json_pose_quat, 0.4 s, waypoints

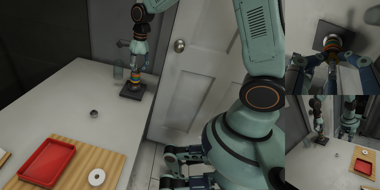R 425 -176 148, 0 1 -100, -18 -98 -1, 21, tips 0 -18 147, 16 10 146, -16 9 146. Base. Camera 282 487 521, 11 -78 -62, -96 -23 13
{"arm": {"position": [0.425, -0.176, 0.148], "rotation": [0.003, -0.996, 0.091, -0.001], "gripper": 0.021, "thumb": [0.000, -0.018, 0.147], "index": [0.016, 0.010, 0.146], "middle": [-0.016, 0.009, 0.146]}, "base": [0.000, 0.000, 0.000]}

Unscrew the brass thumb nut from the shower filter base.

{"arm": {"rotation": [-0.001, -0.937, -0.351, -0.001], "gripper": 0.006, "thumb": [0.000, -0.005, 0.141], "index": [0.002, -0.002, 0.137], "middle": [0.000, 0.001, 0.138]}}
